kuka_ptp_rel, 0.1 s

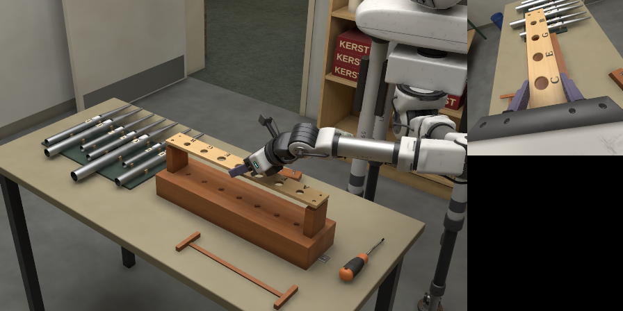R joints -34 105 86 118 52 39 30, 584 -359 163, -17 -76 -62, -98 21 1, 58. Torso joints 521. Base. Camera 1710 153 933, -78 -37 -51, -44 90 1

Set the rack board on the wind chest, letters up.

PTP_REL {A1 0.07, A2 -0.14, A3 0.28, A4 0.03, A5 0.20, A6 -0.19, A7 0.05}
GRIP(49.0)
